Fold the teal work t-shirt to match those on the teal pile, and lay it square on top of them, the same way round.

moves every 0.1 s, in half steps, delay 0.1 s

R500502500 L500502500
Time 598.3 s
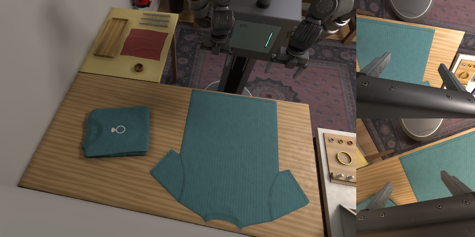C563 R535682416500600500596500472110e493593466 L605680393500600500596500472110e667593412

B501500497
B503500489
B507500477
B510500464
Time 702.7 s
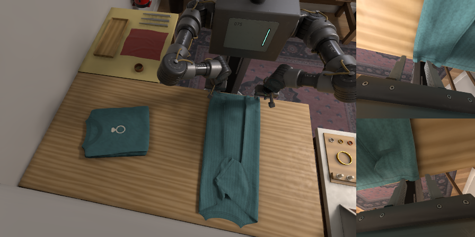C563 R543746419505596526402500519043e486656382 L607746406505596526402500519043e641646353

hold
L500502500500500500500
R500506500498498499500 L500506500501498503500
R501512498498498495500 L500512500501500507500
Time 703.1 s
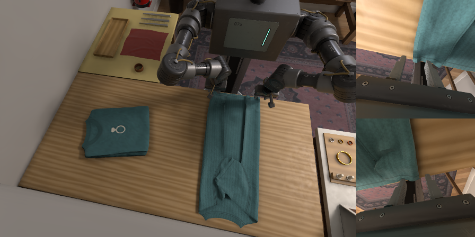C563 R543746419505596526402500519043e486656382 L607746406505596526402500519043e641646353

R504518497497500492500 L498518499502500510500
R502520496498500490500 L498520499502500510500
R501520498497500492500 L498520499501500507500
R500518500 L500518500
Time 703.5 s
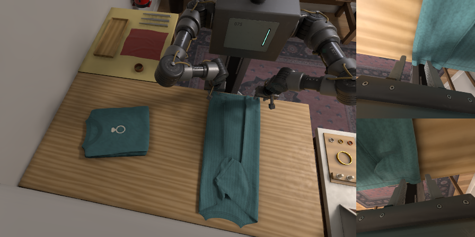C563 R543749418510596524402506519043e483660383 L607749406499596527402494519043e646650352

R500518500 L500518500499500502500
R500520500 L500518500
R500516500 L500516500
hold
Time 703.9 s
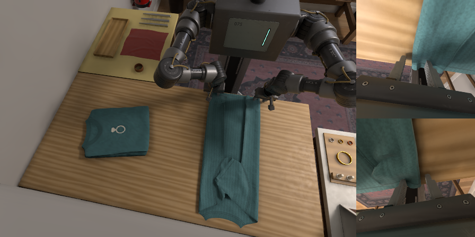C563 R543752418512596524402507519043e482663383 L607752406498596527402493519043e647654352

hold
hold
R500504500 L500504500
R500506500
R501508503 L499506502
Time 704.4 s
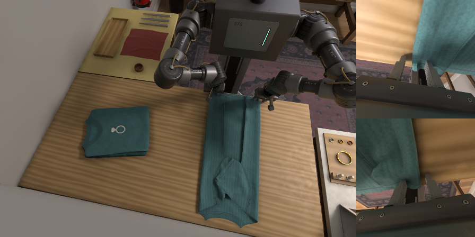C563 R543753418511596524402507519043e482664383 L607753406498596527402493519043e647655352

L499506502
R501506503 L499508502
R500506500
hold
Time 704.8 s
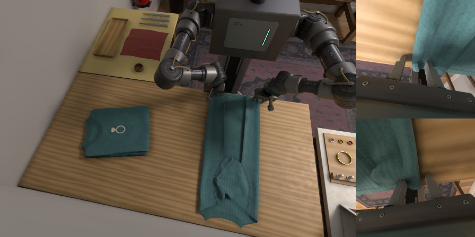C563 R543753418512596524402507519043e482665383 L607753406498596526402493519043e647656352

R500506500
R502506501502500501494 L499506502500500500494
R504506500 L496506503
R505506498500500500488 L495506502500500500488
R507506499 L492506503
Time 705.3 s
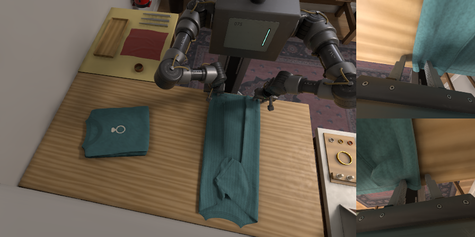C563 R544753418512596524402507519042e482665383 L607753406498596526402493519042e646656352

R507506499500500500482 L495506502501500498493
R508506497 L493506501
R505506498501500503488 L496506500501500498492
R505506498 L493506501
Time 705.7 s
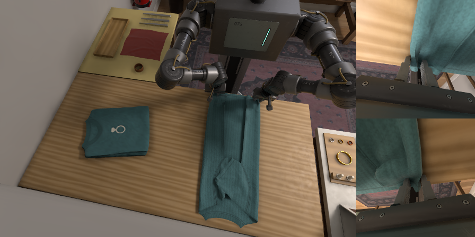C563 R545753418512596524402508519024e483665383 L605753406498596527402493519025e645656352

R505506498501500503492 L493506501500500500494
R505506498500500500500 L493506501
R505506498500500500494 L495506502500500500494
R505506498500500500494 L493506501501500498494
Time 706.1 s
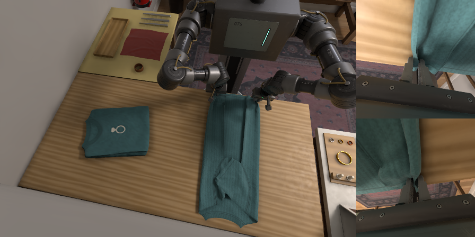C563 R546753418511596524402507519012e485665382 L604753407498596527402492519013e644656352

R505506498
L497506501
hold
R500506500500500500490
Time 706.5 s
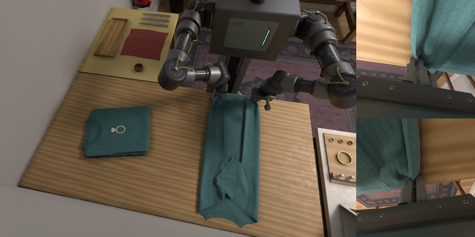C563 R547753418511596524402507519005e486665382 L603753407498596527402493519006e642656352

hold
hold
hold
R500498500502500501500 L500498500
R500486500 L500486500501500498500
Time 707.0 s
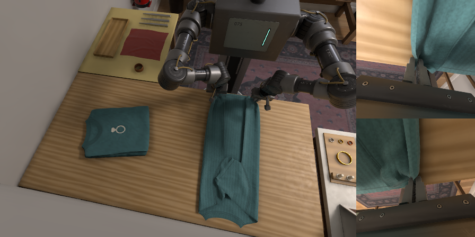C563 R547753418511597524402507518003e486665382 L603753407498596527402493519006e642656352

R500472500504500502500 L500472500502500496500
R502460501505500503500 L499460502502500496500
R500452500505500503500 L501452503504500497500
R500448500505500503500 L502448501504500496500
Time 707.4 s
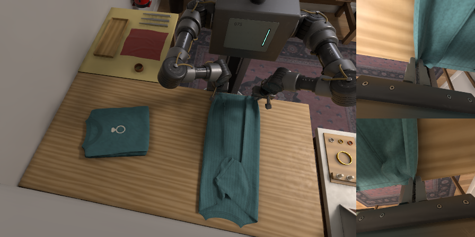C563 R547749417510596525402506519003e486660382 L603749406500596528402494519005e642650352

R500448500505500503500 L500448500504500496500
R500448500505500503500 L500448500504500496500
R499448502505500503500 L500448500504500496500e509432518
R500448500505502503500 L502448501503500495500
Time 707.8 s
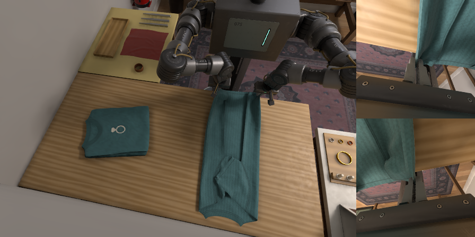C563 R547737417508595529402503519003e486650383 L603737407502595530402496519005e644640354

R500450500505500503500 L500450500503500495500
R500456500505500503500 L500454500504500496500
R500464500e496454513 L501464498
R500476500504500502500e495462511 L503476499
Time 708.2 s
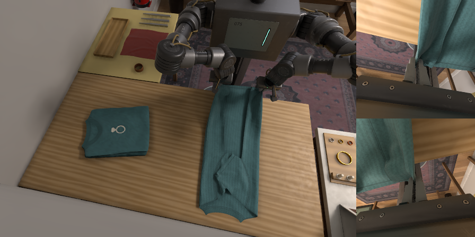C563 R547727417507595532402501519003e485641385 L603727407505595532402499519005e645629358

R500488500 L502488501501500498500
hold
hold
hold
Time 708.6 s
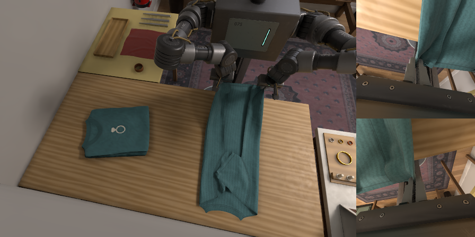C563 R547723417506594533402500519003e485637386 L603722407507594533402500519005e647625359

hold
hold
hold
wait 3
R500492500 L500494500
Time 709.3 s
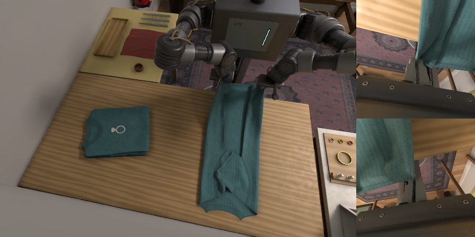C563 R547723417506594534402500519003e485637386 L603723406507594533402500519005e647625359

R500482500 L500482500
R500470500 L500470500
R500460500 L500460500
R500448500503502499500 L500450500503500499500
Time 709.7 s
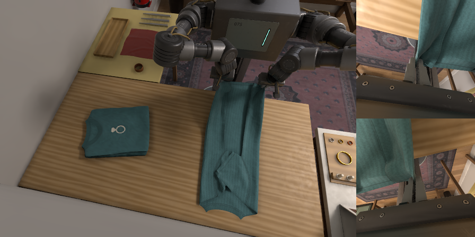C563 R547718417506594533402500519003e484634387 L603718406507594533402500519005e648623360

R500440500 L498440499
R498436499503500499500 L499436497e533442537
R499436497 L499436497e534442539
R501436498 L500436500503500499500e535446538
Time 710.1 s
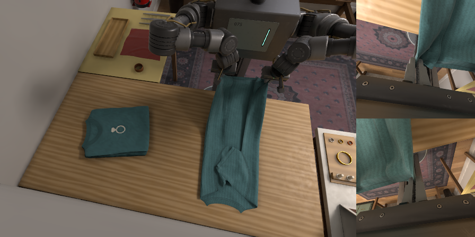C563 R547706417507594535402500519003e481625392 L603706406507594534402500519005e653614365

R500436500502500501500 L500436500
R498436499 L501438498
R499436497 L501438498
R501436498503500499500e490450538 L499436497
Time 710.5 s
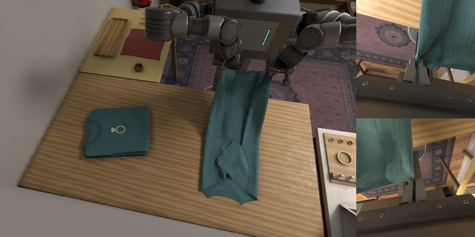C563 R547692416507593535402500519003e478616397 L603692405507593535402500519005e659605372

R500436500 L500436500503500499500
R500436500 L500436500
R500438500 L501438498e522466540
R498444499502500501500 L499444497e517468538
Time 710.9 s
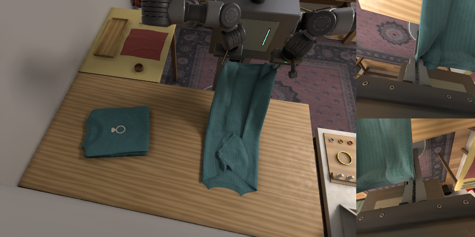C563 R547679416507593536402500519003e477608404 L603679405507593536402500519005e664599379

R498452499 L498454499502500501500e513474531
R500464500 L500466500
R501476498 L500474500
R500488500 L500488500501500498500
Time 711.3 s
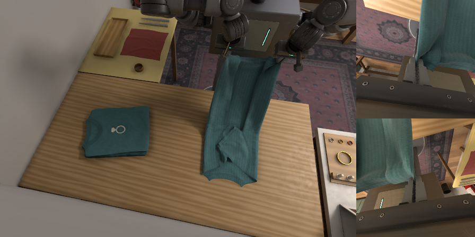C563 R546670416507593537402500519003e476602409 L603670405507593537402499519005e667594384

hold
hold
L500502500
hold
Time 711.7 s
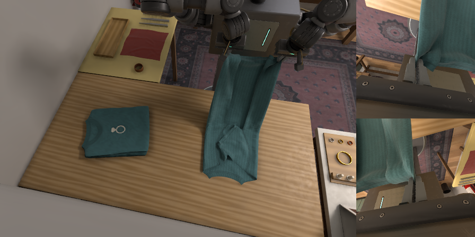C563 R546668416507593537402500519003e477601410 L603669405507593537402500519005e667593385

hold
hold
R500502500
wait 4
R500504500
R499506493 L499506493
R498512486497500501500 L498512486497500501500
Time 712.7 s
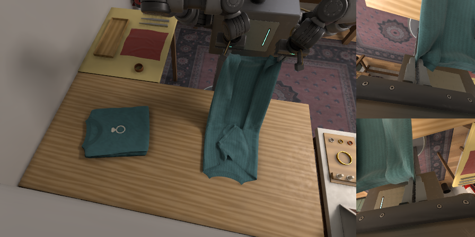C563 R546668416507593537402500519003e477601410 L603668405507593537402500519005e667593385

R498516477496500500500 L496516476495500502500
R496518471493500501500 L495518473493500501500
R495518466493500501500 L495518469493500501500
R494520463490500502500 L494520463490500502500
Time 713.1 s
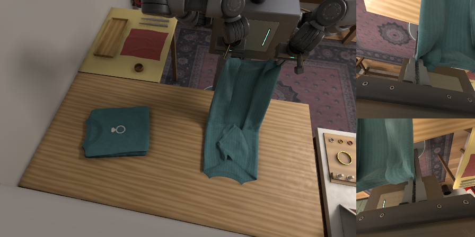C563 R546670413507593535402500519003e478602409 L603670401507593535402500519005e665593384

R492520458490498502500 L493520456490500502500
R491520451487500503500 L492520449487500503500
R490518444485500504500 L488518443485500504500
R488518438482500504500 L488518438482500504500e482488509
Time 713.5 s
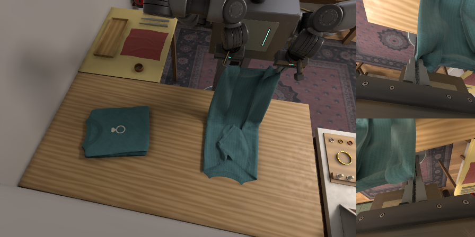C563 R545674405506595530402500519003e480602408 L601674394506595529402500519005e663594383

R486518430479500505500 L486516433480500504500e480488508
R485516428478500505500e519484507 L485514428479500503500e479492505
R484514425478500505500e521472515 L485512423478500505500e479496501
R485510423480500504500e523472516 L485512423479500505500e480496499
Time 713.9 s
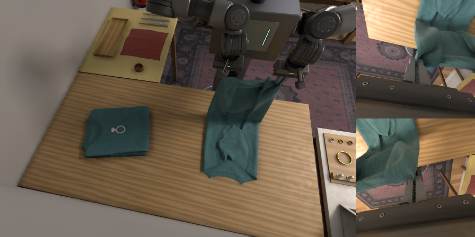C563 R542677392503598518402500519003e483601407 L599677381503598518402500519005e659593383

R485508423480500504500e521482506 L485510423480500504500
R485510423482500504500e520496496 L485512423483500503500
R483514422485500504500e519502489 L484514425486500502500
R485518423490500502500e519508485 L484518425490500502500
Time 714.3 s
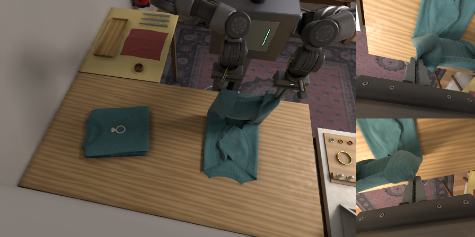C563 R539679374501600503402500519003e487598408 L596679363501600503402500519005e654593382

R485522423493500501500e519512480 L484522425493500501500
R485528428495500502500 L486528426495500502500
R485534428495500502500 L485532428495500502500
R486538430495500502500 L486536430495500502500
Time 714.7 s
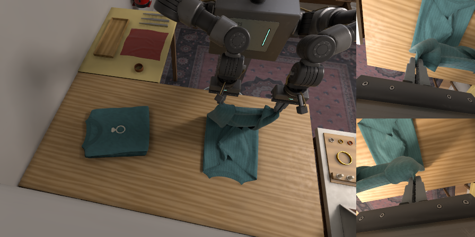C563 R536683359500600498402500519003e491601403 L593683348500600498402500519005e648597377

R487540431493500501500 L486540433493500501500
R488540434493500501500 L486542433493500501500
R487544436493500501500 L487544436492500503500
R487548437490500502500 L487548437490500502500
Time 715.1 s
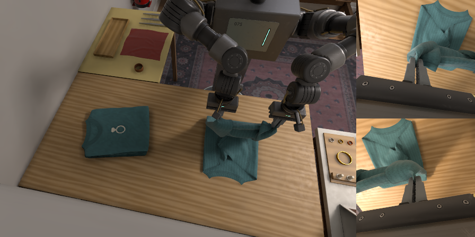C563 R534690347499600495402500519003e495608397 L590689336499600495402500519005e642604371

R487552440490502502500 L487552440490500502500e481544471
R488554443490500502500 L488556443490500502500
R489558445490500502500 L491558446490500502500
R492560449489500504500 L491560451490500502500e487548476
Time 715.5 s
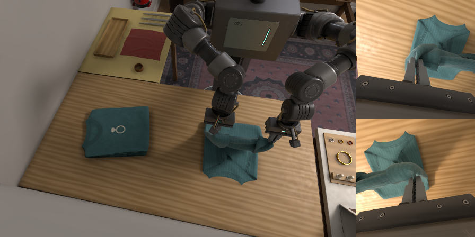C563 R531700333498599489402500519003e498616391 L587700322498599489402500519005e638613365

R490564453489500504500 L490564453490500502500e491556473
R491566455487500503500 L491566455489500504500
R491570460488500501500 L492570458487500503500
R492572462490500502500 L492572462488500501500
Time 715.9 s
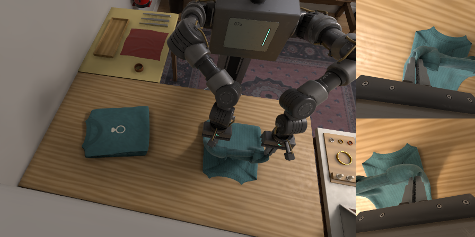C563 R529713323496598482402500519003e500625386 L585713312496598482402500520005e635624360

R493570470492500503500 L492568471490500502500e494554481
R495566478493500501500 L495566478e497554483
R497560483493500501500e496544489 L500562482495500502500e501548485
R497556487 L498556486495500502500
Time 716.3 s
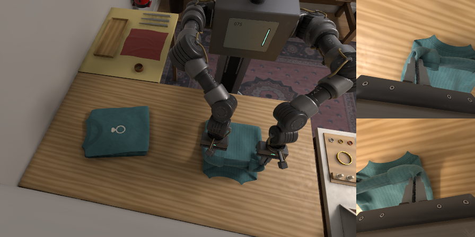C563 R528725317496597477402500519003e501636382 L584724306495597477402500519005e633636356

R498552490497500501500 L496550489
R497548492497500501500 L497548492497500501500
R501542494497500501500 L498542495
R500536496 L499536497497500501500
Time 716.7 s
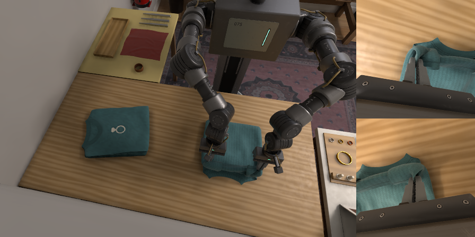C563 R528737314495597474402500519003e501644380 L584737303495596474402500519005e632644354

R499530497 L499530497
R498524499498500499500 L501524498
R500516500 L500516500
hold
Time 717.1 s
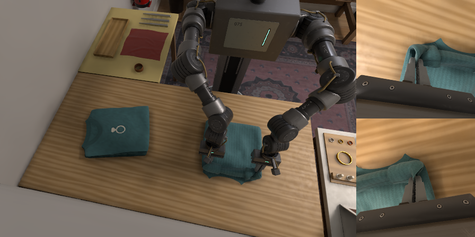C563 R527743313495596473402500519003e502649379 L584743302494596473402500519005e632648353

hold
hold
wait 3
R499492502502500501500 L501492503501500498500
R500478504504500500500 L502480505503500499500
